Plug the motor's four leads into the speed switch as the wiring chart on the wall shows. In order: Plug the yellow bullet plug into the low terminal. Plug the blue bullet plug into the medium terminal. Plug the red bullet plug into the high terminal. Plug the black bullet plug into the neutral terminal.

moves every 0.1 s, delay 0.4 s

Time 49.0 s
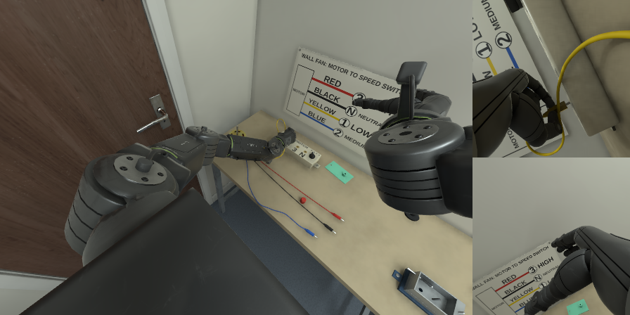C552 R564543317499537593599490505081t513490603i518589604m503590605r489590602l476588586e570485226 L555646401501533595400505499000t513471590i515454593m505462553r491463547l481464542e473592334

L500499499t501503500i499494498m500502507r500501505l501501504
L500495498t502503500i498494499m500501506
L499489499t502503501i499495500
L499487499t501502500i500498500r500500502l500500501
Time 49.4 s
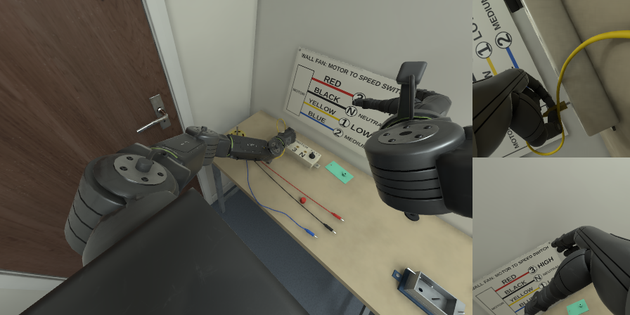C552 R564543317499537593599490505081t513490603i518589604m503590605r489590602l476588586e570485226 L555646401501533595400505499000t513471590i516453593m505463555r491465549l482465544e473592334

L499490499m500499501l500500501
Lt499500500i500501500l500500501
Lr500500501l500500501
hold
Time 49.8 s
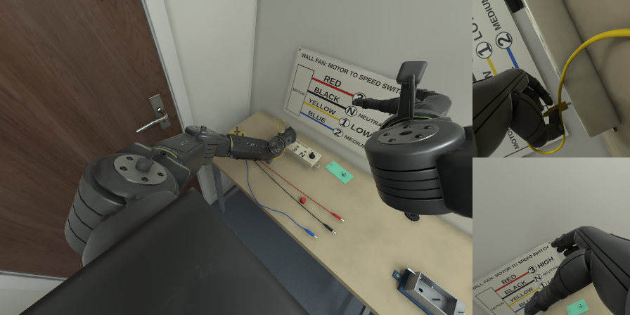C552 R564543317499537593599490505081t513490603i518589604m503590605r489590602l476588586e570485225 L555644400501533594400505499006t515473590i515447591m506464562r491465553l482466547e471591334

hold
L499499499t500497500i500503500r500501501l501501501
Lt500496500i500505500
Lt500496500
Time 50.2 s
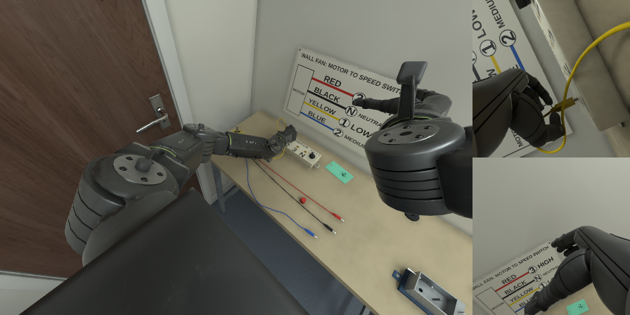C552 R564543317499537593599490505081t513490603i518589604m503590605r489590602l476588586e570485225 L555643401501533595400505499006t514474591i515447591m506463562r491465555l482466549e471591334

L499499499t500497500i500505500
Lt500497500i500505500
Lt500497500
Lt501498498i501502498
Lt502493495i502507495m500500498r500500498l500500498
